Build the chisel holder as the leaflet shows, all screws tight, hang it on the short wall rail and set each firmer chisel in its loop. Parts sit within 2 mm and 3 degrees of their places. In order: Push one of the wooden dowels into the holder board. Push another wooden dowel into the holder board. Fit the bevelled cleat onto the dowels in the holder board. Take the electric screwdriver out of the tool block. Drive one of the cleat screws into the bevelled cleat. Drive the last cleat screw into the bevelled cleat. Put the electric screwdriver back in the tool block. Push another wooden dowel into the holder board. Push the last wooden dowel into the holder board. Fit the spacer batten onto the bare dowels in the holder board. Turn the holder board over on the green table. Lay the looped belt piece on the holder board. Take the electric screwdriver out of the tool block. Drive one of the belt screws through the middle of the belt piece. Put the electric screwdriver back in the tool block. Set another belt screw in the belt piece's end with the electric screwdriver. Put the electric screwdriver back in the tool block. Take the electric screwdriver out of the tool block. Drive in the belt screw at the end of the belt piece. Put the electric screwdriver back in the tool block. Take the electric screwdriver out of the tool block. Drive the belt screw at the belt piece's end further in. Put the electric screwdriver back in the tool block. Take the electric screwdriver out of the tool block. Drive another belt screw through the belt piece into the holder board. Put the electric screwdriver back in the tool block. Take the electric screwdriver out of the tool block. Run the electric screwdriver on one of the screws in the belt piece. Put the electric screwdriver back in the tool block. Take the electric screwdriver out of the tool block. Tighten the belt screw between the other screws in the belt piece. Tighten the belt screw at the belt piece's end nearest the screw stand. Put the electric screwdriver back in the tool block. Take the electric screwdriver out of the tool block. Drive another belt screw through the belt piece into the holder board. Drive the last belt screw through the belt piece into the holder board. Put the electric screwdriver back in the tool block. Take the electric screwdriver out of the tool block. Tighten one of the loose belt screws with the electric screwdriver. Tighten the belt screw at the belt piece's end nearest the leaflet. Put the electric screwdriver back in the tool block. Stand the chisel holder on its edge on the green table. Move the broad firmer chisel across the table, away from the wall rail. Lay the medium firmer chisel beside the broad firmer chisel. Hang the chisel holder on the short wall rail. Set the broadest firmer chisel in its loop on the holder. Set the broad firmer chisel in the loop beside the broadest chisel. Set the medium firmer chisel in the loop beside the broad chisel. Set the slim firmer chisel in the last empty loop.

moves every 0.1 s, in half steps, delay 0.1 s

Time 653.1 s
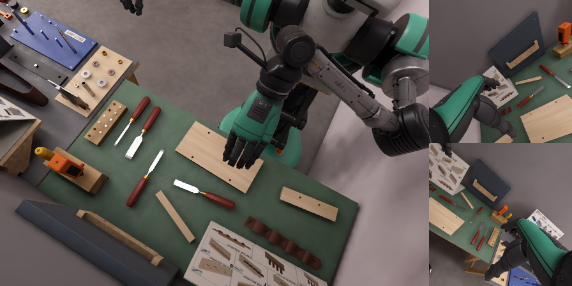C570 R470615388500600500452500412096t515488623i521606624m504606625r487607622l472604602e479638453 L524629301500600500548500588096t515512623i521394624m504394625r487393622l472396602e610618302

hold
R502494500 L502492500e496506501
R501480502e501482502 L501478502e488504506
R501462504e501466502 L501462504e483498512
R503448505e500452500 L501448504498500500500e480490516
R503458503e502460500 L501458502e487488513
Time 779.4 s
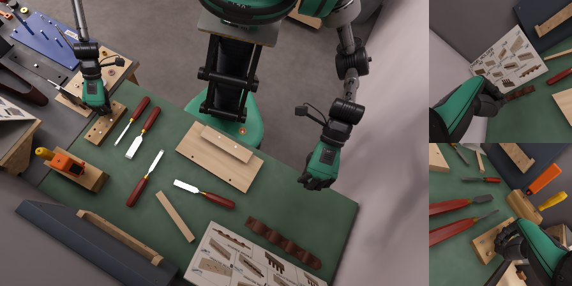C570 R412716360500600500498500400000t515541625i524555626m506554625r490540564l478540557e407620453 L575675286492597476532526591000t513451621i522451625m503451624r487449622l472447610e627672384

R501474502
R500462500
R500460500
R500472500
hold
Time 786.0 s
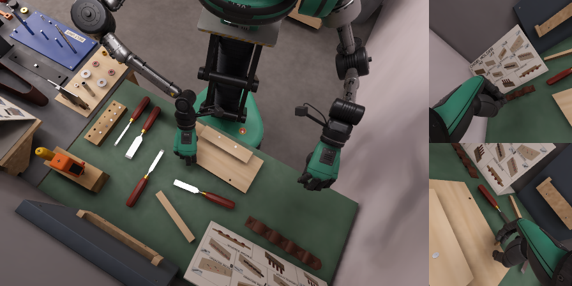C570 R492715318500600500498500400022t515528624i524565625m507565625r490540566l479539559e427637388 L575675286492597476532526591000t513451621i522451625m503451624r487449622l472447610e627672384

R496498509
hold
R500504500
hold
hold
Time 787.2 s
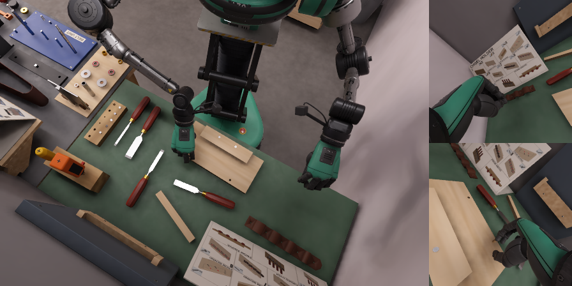C570 R491715319500600498498498400021t515528624i523563625m507565625r490540566l479539559e426636390 L575675287492597476532526591000t513451621i522451625m503451624r487449622l472447610e627672384

R498538508
Ri501505502
Ri501507503
hold
R497528512t500503500m500498501
R498500510t501505499i501504502m500499500
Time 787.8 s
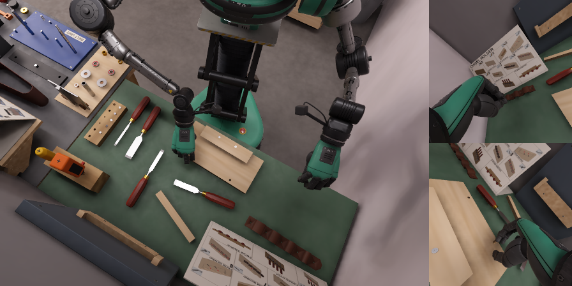C570 R491716318500600497498497400020t515528625i523561624m507565625r490540566l479539559e426637390 L575675287492597476532526591000t513451621i522451625m503451624r487449622l472447610e627672384

R496472507t501514496i500498500m499495498r500500498l500501499e492476498
R498468501t502522492i499490496m499491495r500500497l500500497
Rt502520492i499488496m499490496r500500497l501500497
Rt501510496i499494498m500494498r500500497l501500497
Rt499485506i501507503m501507504r500500503l500500503
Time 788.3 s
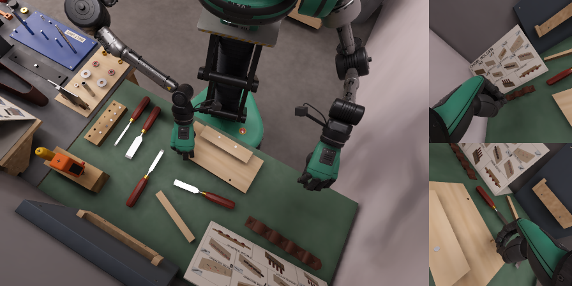C570 R491712320500600500498500400000t516548618i523557623m505555621r490540563l479539556e425634390 L575675286492597476532526591000t513451621i522451625m503451624r487449622l472447610e627672384

R498494501t499483506i501505503m501507504r500500502l500500502
R484472509r500500502
R464450521r500500501l500500501
R438460537
R418482551
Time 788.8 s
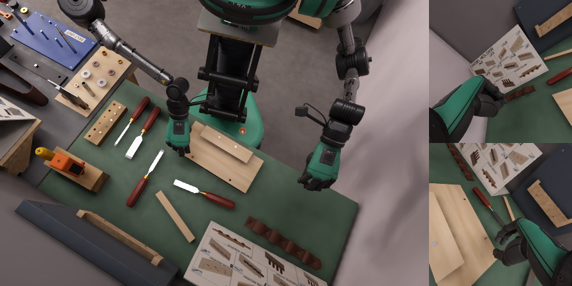C570 R486705322500600499498499400015t515532624i524562626m506562625r490540565l479539559e421631393 L575675286492597476532526591000t513451621i522451625m503451624r487449622l472447610e627672384

R408496559e446476592
R406498560e453472598
R406498558
R407498556
R407498556
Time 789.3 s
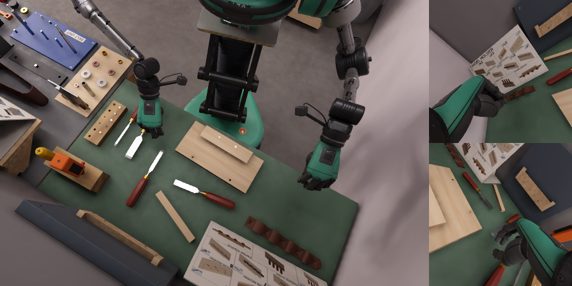C570 R462704338500600499498499400015t515532624i524562626m506562625r490540566l479539559e408625418 L575675286492597476532526591000t513451621i522451625m503451624r487449622l472447610e627672384

R407498556
R407498556
R407498556
R407498556
R404500558
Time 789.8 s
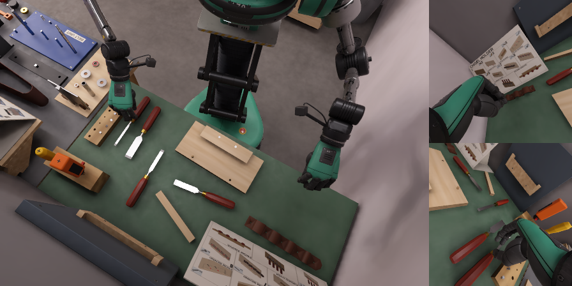C570 R438703353500600500498500400015t515532624i524562626m506562625r490540566l479539559e406620446 L575675286492597476532526591000t513451621i522451625m503451624r487449622l472447610e627672384

R408500559
R414504554e518490564
R437528541
R461550526
R482542514
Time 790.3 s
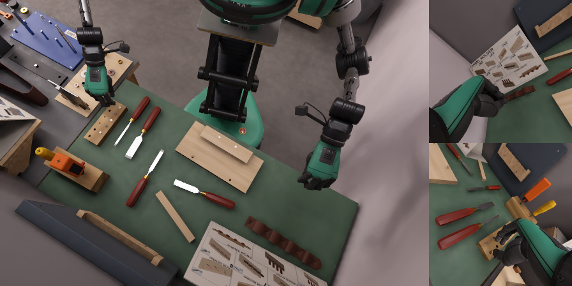C570 R418707366500600500498500400015t515532624i524562626m506562625r490540566l479539559e411617463 L575675286492597476532526591000t513451621i522451625m503451624r487449622l472447610e627672384

hold
hold
R500498500
hold
hold
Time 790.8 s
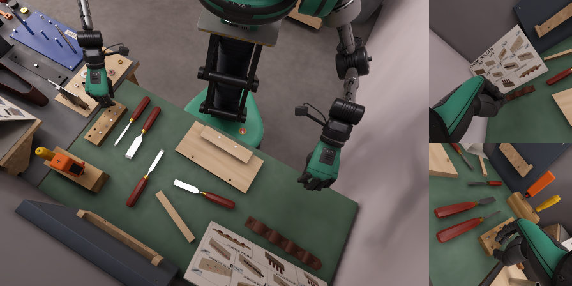C570 R416710367500600500498500400015t515532624i524562626m506562625r490540566l479539559e410617462 L575675286492597476532526591000t513451621i522451625m503451624r487449622l472447610e627672384

hold
R500510498
R500520498
R500526498
R502524500
R500514500
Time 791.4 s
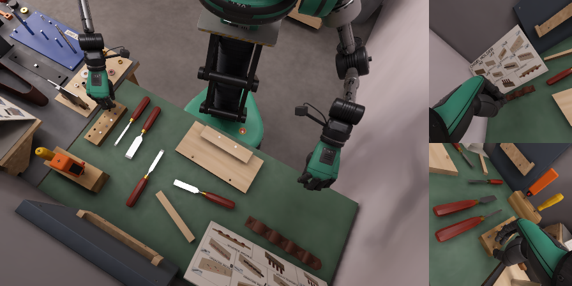C570 R416714366500600500498500400015t515532624i524562626m506562625r490540566l479539559e409618460 L575675286492597476532526591000t513451621i522451625m503451624r487449622l472447610e627672384

R500504500
hold
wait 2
Rt500506500i500493499m500495500
hold
Ri500494500m500495500
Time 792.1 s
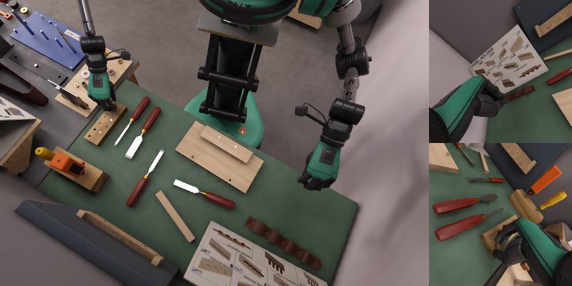C570 R416716366500600500498500400013t515533624i524560626m506561625r490540566l479539559e409618459 L575675286492597476532526591000t513451621i522451625m503451624r487449622l472447610e627672384

Rt500505500i500495500m500495500
Ri500495500m500495500
Rt500505500m500495500
Rt500502499i499499499m500499499
Rr500501499l500500499
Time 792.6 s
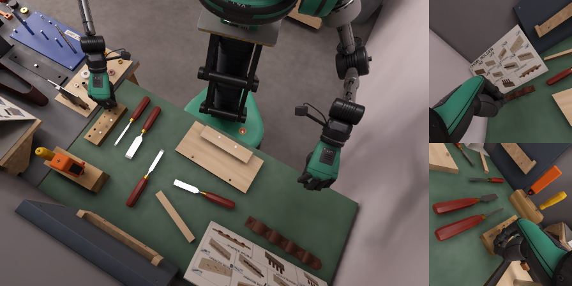C570 R416716366500600500498500400000t515539625i524552626m507554626r490540566l479539559e409618459 L575675286492597476532526591000t513451621i522451625m503451624r487449622l472447610e627672384

Rr500501498
hold
hold
hold
hold
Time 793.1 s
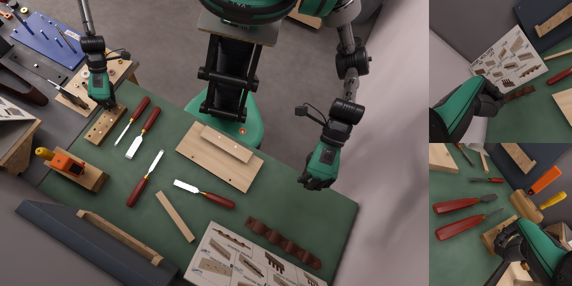C570 R416716366500600500498500400000t515539624i524553625m507554625r490541564l479539558e409618459 L575675286492597476532526591000t513451621i522451625m503451624r487449622l472447610e627672384

hold
R500498500
R500488500
R500474500500500498500
R502462500
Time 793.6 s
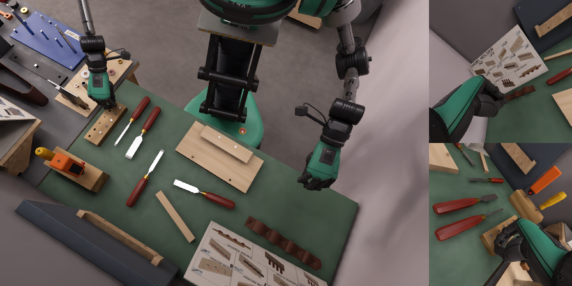C570 R416715366500600500498500400000t515539624i524553625m507554625r490541564l479539558e409618459 L575675286492597476532526591000t513451621i522451625m503451624r487449622l472447610e627672384

R500460502
R500472500
hold
hold
hold
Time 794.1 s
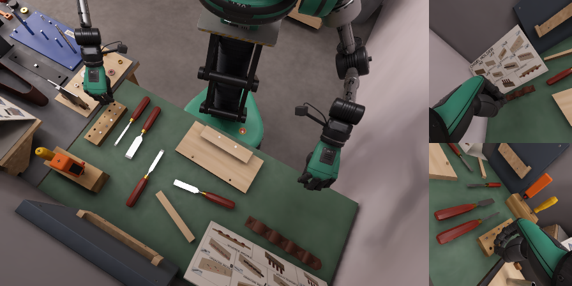C570 R416707367500600500498500400000t515539624i524553625m507554625r490541564l479539558e411616463 L575675286492597476532526591000t513451621i522451625m503451624r487449622l472447610e627672384

hold
hold
R538498476
R577498452
R596498438
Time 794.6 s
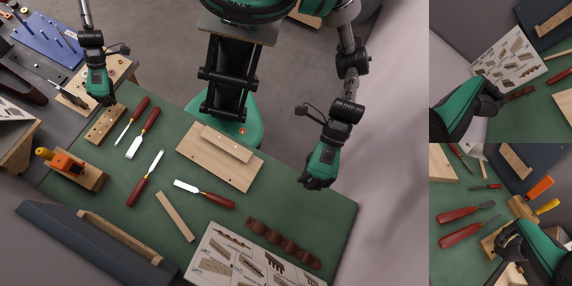C570 R421707363501600500498500400000t515539624i524553625m506554625r490541564l479539558e410617462 L575675287492597476532526591000t513451621i522451625m503451624r487449622l472447610e627672384

R596500438
R596500438
R594498442
R594498442e499516397
R594500442e506514393
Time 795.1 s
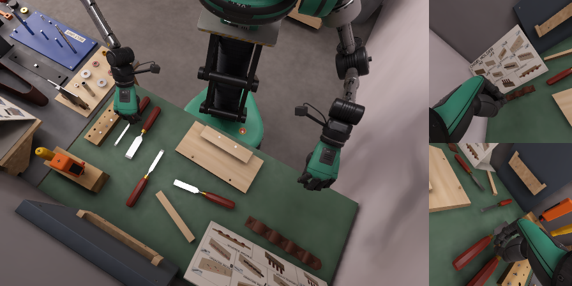C570 R446708347501600500498500400000t515539624i524553625m506554625r490541564l479539558e406622440 L575675286492597476532526591000t513451621i522451625m503451624r487449622l472447610e627672384

R594500442e515514391
R594500442
R594498442
R594498442
R596498442
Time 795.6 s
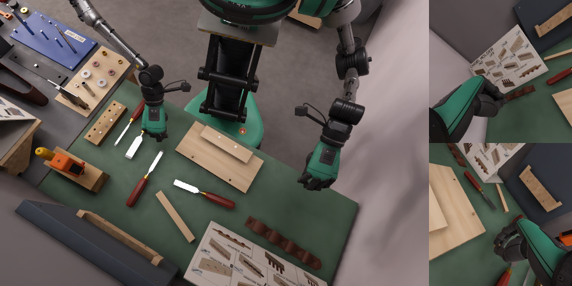C570 R470708332500600500498500400000t515539624i524553625m506554625r490541564l479539558e410626412 L575675286492597476532526591000t513451621i522451625m503451624r487449622l472447610e627672384

R596498440e559516403
R594498440e564512410
R592498439e570514418
R594500442e577518425
R596500442e582516431
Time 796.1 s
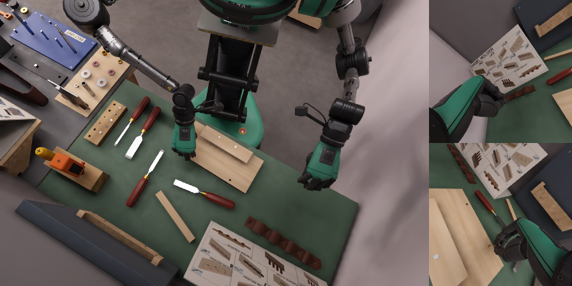C570 R495708316500600501498501400000t515539624i524553625m506554625r490541564l479539558e426631388 L575675286492597476532526591000t513451621i522451625m503451624r487449622l472447610e627672384

R596498442e586514438
R594498442e591514445
R592498439e595512452
R587504442e597512461
R568520456
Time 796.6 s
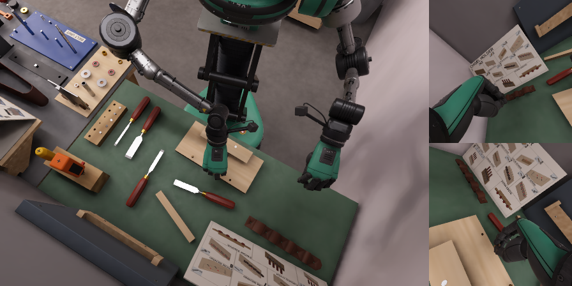C570 R519708300500600501498501400000t515539624i524553625m506554625r490541564l479539558e449634372 L575675286492597476532526591000t513451621i522451625m503451624r487449622l472447610e627672384

R541536473
R517530490
R503512497
hold
hold
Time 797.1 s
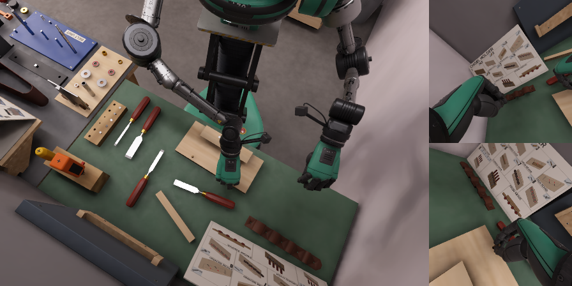C570 R527713295500600500498500400000t515539624i524553625m507554625r490541564l479539558e462638368 L575675286492597476532526591000t513451621i522451625m503451624r487449622l472447610e627672384

hold
hold
R498502501
R498506501500500502500
R498508500
R500508500
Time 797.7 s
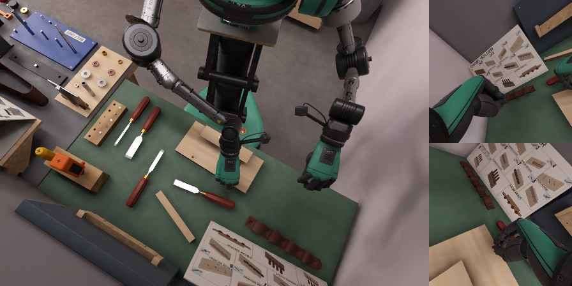C570 R527714295500600500498500400000t515539624i524553625m507554625r490541564l479539558e462639369 L575675286492597476532526591000t513451621i522451625m503451624r487449622l472447610e627672384

hold
hold
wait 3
R500504500
R500508500
R500510500
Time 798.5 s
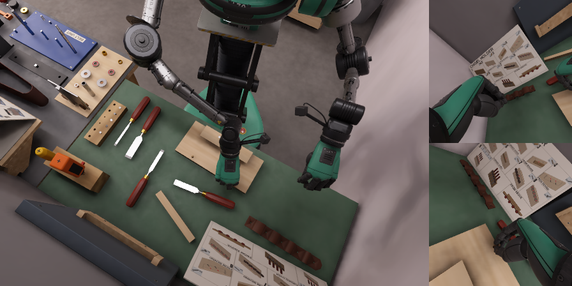C570 R527715295500600500498500400000t515539624i524553625m507554625r490541564l479539558e462639369 L575675286492597476532526591000t513451621i522451625m503451624r487449622l472447610e627672384

R500508500
R500506500
R500504500
hold
hold
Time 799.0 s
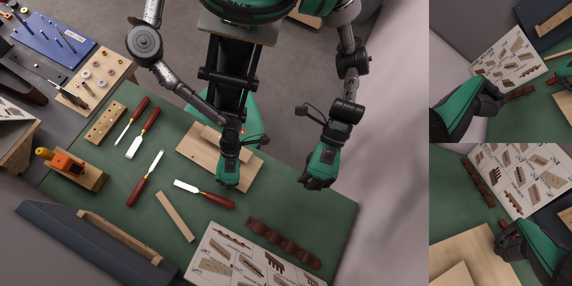C570 R527717295500600500498500400000t515538624i523553625m506554625r490541564l479539558e463640369 L575675286492597476532526591000t513451621i522451625m503451624r487449622l472447610e627672384

hold
Rt500501500
Rt500499500i500499500
Ri500501500m500501500
Rt500498500i500502500m500502500
Rt500498500i500503500m500503500
Rt500497500i500504500m500504500
R498498501t500492500i500509500m500509500r500500501l500500501
R493482515i500509500m500508500
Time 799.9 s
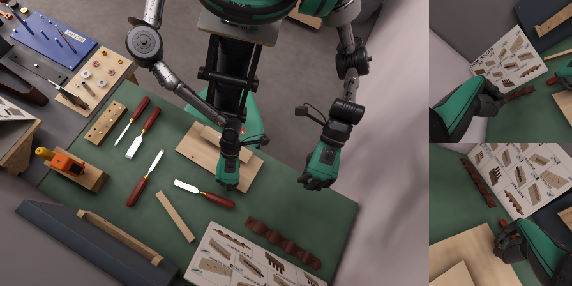C570 R527717295500600500498500400008t515535625i524557625m506558625r490541564l479539558e463640369 L575675286492597476532526591000t513451621i522451625m503451624r487449622l472447610e627672384

R485466527r500500502
R489474522
R496496509
R501506502
hold
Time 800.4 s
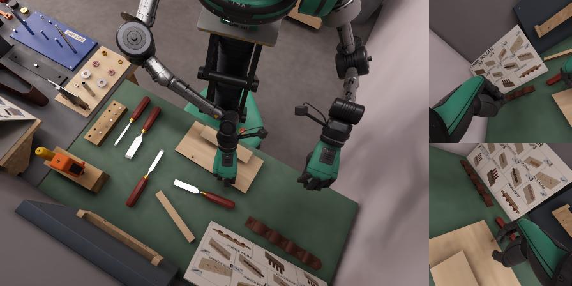C570 R525713298500600499498499400022t515528625i524566625m507565625r490541566l478539559e458639370 L575675286492597476532526591000t513451621i522451625m503451624r487449622l472447610e627672384

hold
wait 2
R503504503502500499500
R505508503
R505514503
R503518503
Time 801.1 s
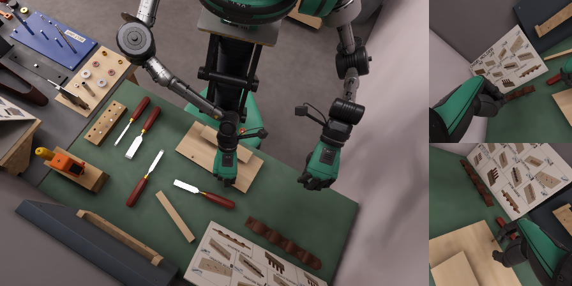C570 R525713298500600500498500400022t515528625i523566625m507565625r490541566l478539559e458639370 L575675286492597476532526591000t513451621i522451625m503451624r487449622l472447610e627672384

R503524503i501499501e506504499
R503530505
R503536505
R503540507
R502538509i502503501
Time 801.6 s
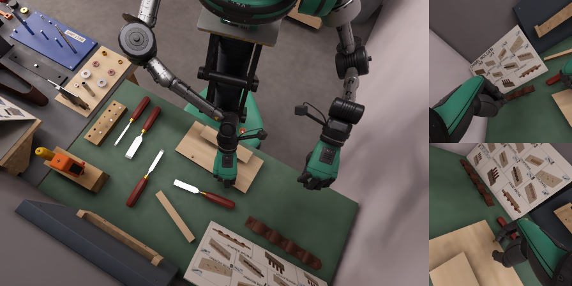C570 R525715298501600498497498400021t515528625i523563625m506565625r490541566l478539559e459640370 L575675287492597476532526591000t513451621i522451625m503451624r487449622l472447610e627672384

hold
Ri502505502
Ri502506503
R504528509t500504500i501506502m500498500
R504500509t500505499i500503501m500499500
R502472509t501514496i500498500m500495498r500500498l501500499
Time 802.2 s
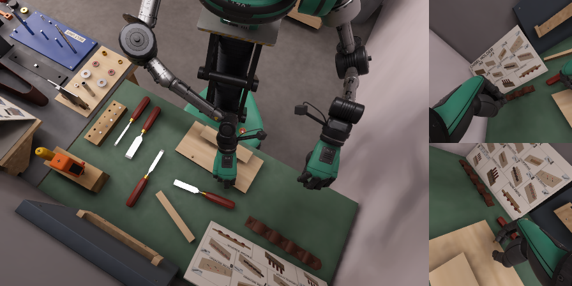C570 R525716298501600498497498400020t515529625i523562624m506565625r490541566l478539559e459640370 L575675287492597476532526591000t513451621i522451625m503451624r487449622l472447610e627672384

R503468503t502521492i499490497m499491496r500500497l501500497
R500480500t502520492i498488497m499490496
Rt501511496i499493498r500500497l501500497
Rt499486505i501506502m501506503r500500503l500500503
R496494499t499483506i501505502m501507504r500500502l500500502 L494500501500502500500
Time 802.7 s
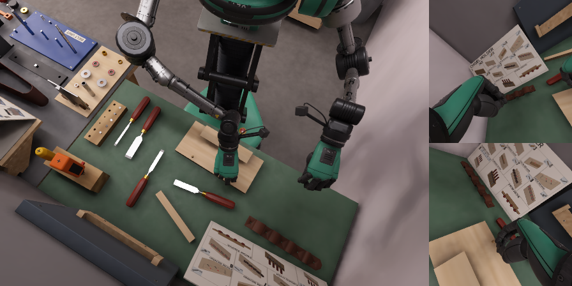C570 R526712299500600500498500400000t516548618i522557623m506555621r490541563l479539556e458638369 L575675286492597476532526591000t513451621i522451625m503451624r487449622l472447610e627672384

R485468503498500500500e480476499 L463502508500514500500
R470442507r500500501l500500501 L428500516500528500500
R439442515496502501500 L411498522500534502500
R415458521494504501500 L413500521500534502500
R402470525494504501500e412476541 L443500514500522500500
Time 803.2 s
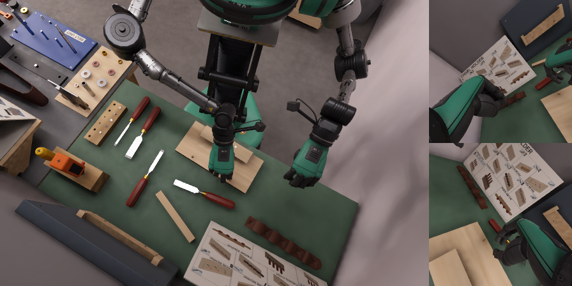C570 R519703300500600498497498400015t515532624i523562625m507562625r491540566l479539559e450633371 L563675289488597477546526585000t513451621i522451625m503451624r487449622l472447610e625672381

R400472526494504501500e415474548
R402472527494504501500e420476553
R404470525494504501500e424480561
R402472525493504503500e432484564
R398470524493504503500e434480571
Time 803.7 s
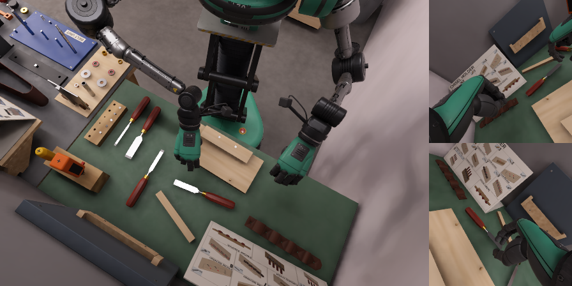C570 R494695307500600491494491401015t515532624i523562625m507562625r491540566l479539559e428627384 L556675291486597479554526580000t513451621i522451625m503451624r487449622l472447610e623672379

R398472524494504501500e439482576
R400472524494504501500e448478576
R402470525494504501500
R402470525494504501500
R402470525492504500500
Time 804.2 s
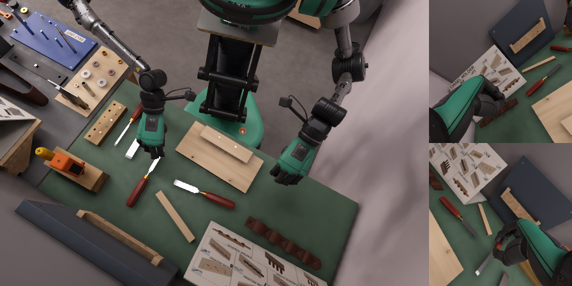C570 R468687313498599485490485402015t515532624i523562625m507562625r491540566l479539559e413622404 L555675291486597479554526580000t513451621i522451625m503451624r487449622l472447610e623672379

R402470525492504500500
R402470525494506501500
R402468525494506501500
R402470525494504501500 L500500500
R409474522493504503500
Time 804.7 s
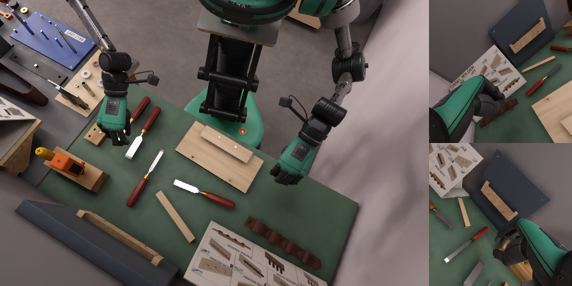C570 R442679319497598478486478403015t515532624i523562625m507562625r491540566l479539559e406619427 L555675291486597479554526580000t513451621i522451625m503451624r487449622l472447610e623672379

R441484515496502501500
R478494505
hold
hold
hold
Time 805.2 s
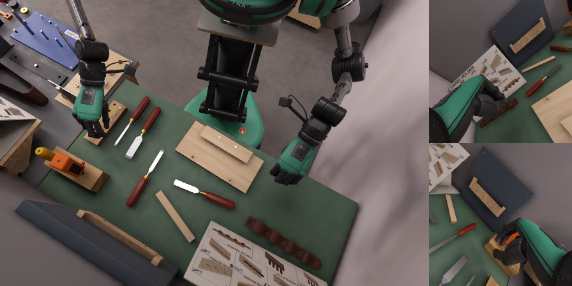C570 R429675322496597475485475404015t515532624i523562625m507562625r491540566l479539559e405619436 L555675291486597479554526580000t513451621i522451625m503451624r487449622l472447610e623672379

hold
hold
hold
hold
B501503505
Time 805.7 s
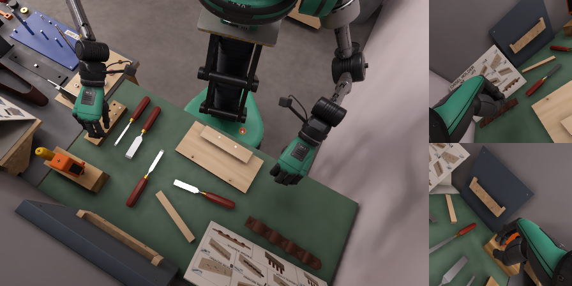C570 R429675322496597475485475404015t515532624i523562625m507562625r491540566l479539559e405619436 L555675291486597479554526580000t513451621i522451625m503451624r487449622l472447610e623672379

B504511518
L502500500 B508523536
R507498496 L507502496 B511533551
B513539560
B513540561
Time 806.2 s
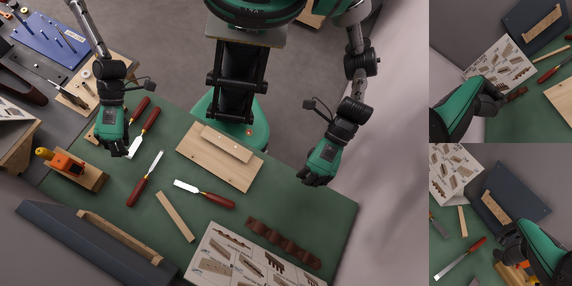C570 R451676305500597475496475403015t515532624i523562625m507562625r491540566l479539559e413619420 L580675289489597477545526586000t513450621i522451625m503451624r487449622l472447610e635672383

B511536555
B508527542
B505515524
hold
hold
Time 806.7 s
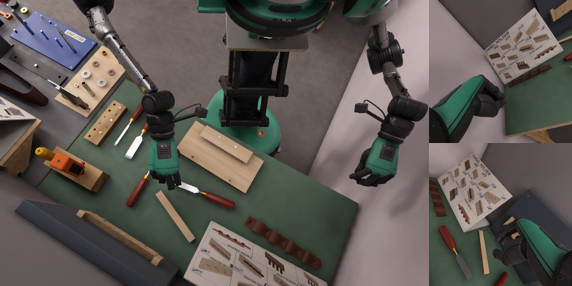C570 R484675287502597475510475404015t515532624i523562625m507562625r491540566l479539559e430619391 L614675290491597476531526591000t513450621i522451625m503451624r487449622l472447610e655672392

hold
hold
hold
hold
hold
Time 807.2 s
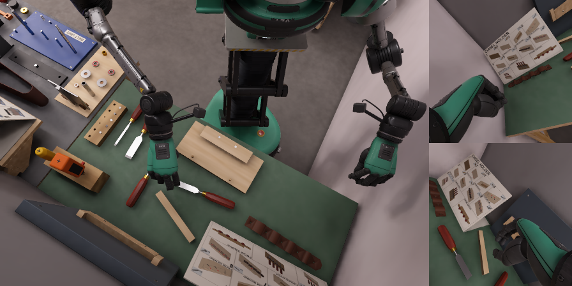C570 R483675287503597475510475404015t515532624i523562625m507562625r491540566l479539559e430619391 L613675290492597476531526591000t513450621i522451625m503451624r487449622l472447610e655672392

hold
hold
Rt499495501i501507502m500503501r499499502
Rt499481503i500522503m500515503r499498515l501498506
Rt500467501i499533501m499528503r498514543l500502529
